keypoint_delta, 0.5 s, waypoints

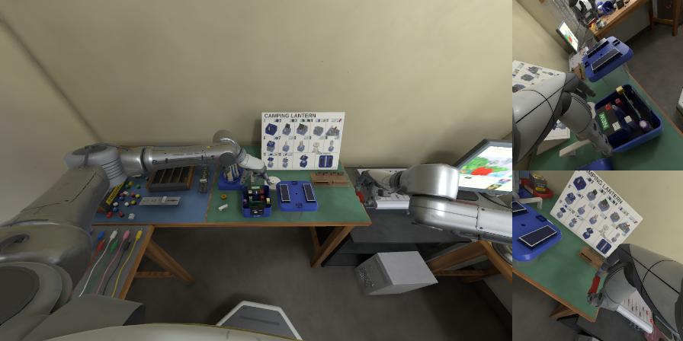R 374 500 357, 0 100 0, -7 0 100, 22, tips 14 24 134, 17 76 136, 7 49 68, -12 47 60. L -3 565 466, -1 100 -1, -100 -1 -7, 73, tips 9 10 133, 16 -111 135, 6 -47 87, -11 -44 71. Base. Head 8 46. Camera 683, 0 72 69, 100 0 0

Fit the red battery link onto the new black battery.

R485499504500499514502499483t499513497i501487497m500500500r500499500 L495488498513501501489501500t502491501i500509501m500500493r500500500 B500500500
